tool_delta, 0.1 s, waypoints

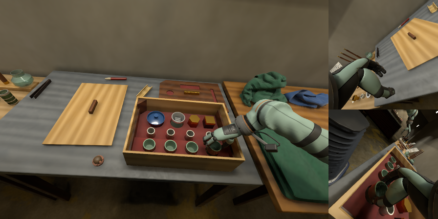R 216 439 239, 0 100 0, -100 0 4, 38, tips 12 13 105, 18 63 105, 3 64 105. L -471 352 185, 1 100 -1, 33 -1 -95, 42, tips 12 -12 105, 18 -67 105, 3 -67 105. Base. Head -19 35. Camera 524, 5 73 68, 100 -7 0

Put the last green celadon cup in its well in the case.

R500500510501499500486t502514498i500491499m500495499 L499500500500500500499t501501500i500501500m500499501 B500500500 E505500
